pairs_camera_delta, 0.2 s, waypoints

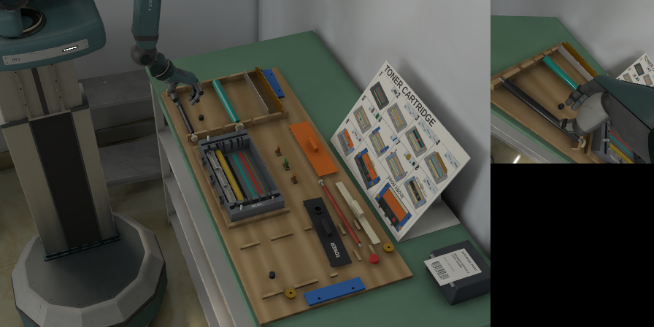R -184 -190 2017, -2 73 68, 95 -21 25, 28, tips 14 25 124, 24 68 125, 6 69 125. Base. Camera 1386, 0 -71 -71

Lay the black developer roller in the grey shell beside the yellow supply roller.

position x=-9 y=-3 z=+20 rotation rx=+1.4 ry=+0.3 rz=-1.3 grip=+1 thumb thumb_x=+0 thumb_y=+0 thumb_z=+0 middle middle_x=+0 middle_y=+1 middle_z=+0 | base forward=+0 left=+0 turn_left=+0.0
